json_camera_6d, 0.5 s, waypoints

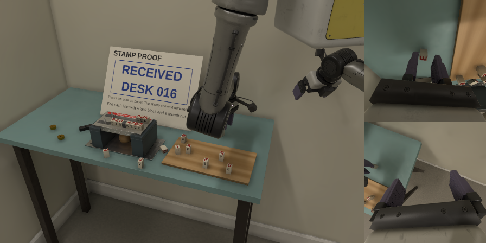R 443 -100 1058, -11 41 91, 98 -10 16, 94. L 163 7 1170, 1 86 51, -65 39 -65, 29. Base. Camera 1422, 0 -86 -52
{"right": {"position": [0.443, -0.100, 1.058], "rotation": [-0.158, -0.906, 0.393, 0.982, -0.102, 0.161], "gripper": 0.094}, "left": {"position": [0.163, 0.007, 1.170], "rotation": [0.762, 0.327, -0.560, -0.648, 0.392, -0.653], "gripper": 0.029}, "base": [0.000, 0.000, 0.000]}

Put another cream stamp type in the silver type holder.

{"right": {"position": [0.442, -0.100, 1.058], "rotation": [-0.158, -0.906, 0.393, 0.982, -0.100, 0.163], "gripper": 0.094}, "left": {"position": [0.167, 0.012, 1.173], "rotation": [0.793, 0.309, -0.524, -0.609, 0.408, -0.681], "gripper": 0.029}, "base": [0.000, 0.000, 0.000]}
